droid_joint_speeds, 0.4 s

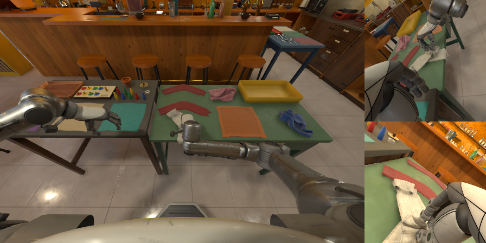R joints 40 28 -72 112 -5 -86 82, 584 -15 865, 24 1 -97, 97 5 24, 3, tips 17 43 133, 25 62 135, 6 63 135, -12 58 131. L joints 6 83 -9 134 93 -57 -16, 461 343 1000, 0 0 -100, -50 87 0, 69, tips 12 -8 134, 25 -94 135, 7 -93 135, -11 -94 131. Torso joints 763. Base. Head 0 50. Camera 131 2 1457, 64 0 -77, 0 -100 0

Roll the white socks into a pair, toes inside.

[0.07, -0.06, 0.08, -0.19, 0.26, 0.08, -0.08, 1.00, 0.000, 0.000, 0.000, 0.000, 0.000, 0.000, 0.000, 0.000, 0.000, 0.000, 0.000, 0.000, 0.00, 0.00, 0.00, 0.00, 0.00, 0.00, 0.00, 0.33, 0.000, 0.000, 0.000, 0.000, 0.000, 0.000, 0.000, 0.000, 0.000, 0.000, 0.000, 0.000, 0.000, 0.000, 0.000, 0.000, 0.00, 0.00]
